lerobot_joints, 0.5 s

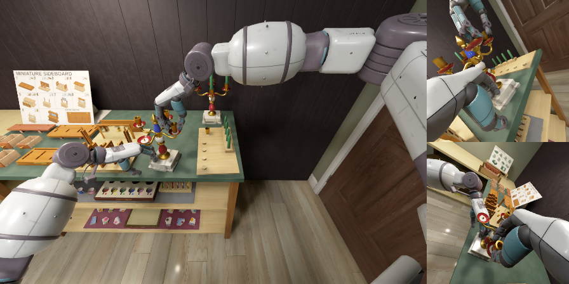R joints 137 49 -107 107 95 -47 8, 739 -105 229, 1 -1 -100, 65 76 0, 24, tips 21 36 153, 34 80 154, 9 80 154. L joints 65 29 -31 94 79 -65 -41, 770 41 43, 13 -34 -93, -30 88 -36, 61, tips 22 -17 153, 30 -99 155, 6 -99 155. Torso joints 417. Base. Head -24 40. Camera 217 -35 560, 71 -32 -63, -41 -91 0
{"right_j1.pos": 137.0, "right_j2.pos": 48.7, "right_j3.pos": -107.3, "right_j4.pos": 106.9, "right_j5.pos": 94.6, "right_j6.pos": -46.7, "right_j7.pos": 8.5, "right_grip.pos": 20, "right_thumb_x.pos": 21.2, "right_thumb_y.pos": 36.0, "right_thumb_z.pos": 152.9, "right_index_x.pos": 33.9, "right_index_y.pos": 80.1, "right_index_z.pos": 154.3, "right_middle_x.pos": 9.3, "right_middle_y.pos": 79.7, "right_middle_z.pos": 154.1, "left_j1.pos": 65.4, "left_j2.pos": 28.5, "left_j3.pos": -31.1, "left_j4.pos": 94.0, "left_j5.pos": 79.4, "left_j6.pos": -64.9, "left_j7.pos": -41.5, "left_grip.pos": 51, "left_thumb_x.pos": 21.5, "left_thumb_y.pos": -17.3, "left_thumb_z.pos": 153.2, "left_index_x.pos": 29.7, "left_index_y.pos": -98.9, "left_index_z.pos": 154.9, "left_middle_x.pos": 6.0, "left_middle_y.pos": -98.8, "left_middle_z.pos": 154.8, "t1.pos": 417.4, "forward.pos": 0.0, "left.pos": 0.0, "turn_left.pos": 0.0, "pan.pos": -24.2, "tilt.pos": 39.5}

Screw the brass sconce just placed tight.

{"right_j1.pos": 125.9, "right_j2.pos": 44.4, "right_j3.pos": -94.7, "right_j4.pos": 91.8, "right_j5.pos": 122.6, "right_j6.pos": -64.0, "right_j7.pos": -49.3, "right_grip.pos": 17, "right_thumb_x.pos": 21.2, "right_thumb_y.pos": 38.0, "right_thumb_z.pos": 152.9, "right_index_x.pos": 33.9, "right_index_y.pos": 77.2, "right_index_z.pos": 154.3, "right_middle_x.pos": 9.4, "right_middle_y.pos": 76.8, "right_middle_z.pos": 154.1, "left_j1.pos": 65.8, "left_j2.pos": 28.2, "left_j3.pos": -32.5, "left_j4.pos": 92.6, "left_j5.pos": 78.4, "left_j6.pos": -66.0, "left_j7.pos": -41.0, "left_grip.pos": 49, "left_thumb_x.pos": 21.5, "left_thumb_y.pos": -16.7, "left_thumb_z.pos": 153.2, "left_index_x.pos": 29.7, "left_index_y.pos": -98.7, "left_index_z.pos": 154.9, "left_middle_x.pos": 6.8, "left_middle_y.pos": -90.9, "left_middle_z.pos": 154.9, "t1.pos": 418.0, "forward.pos": -0.1, "left.pos": 0.0, "turn_left.pos": 0.0, "pan.pos": -24.2, "tilt.pos": 39.5}
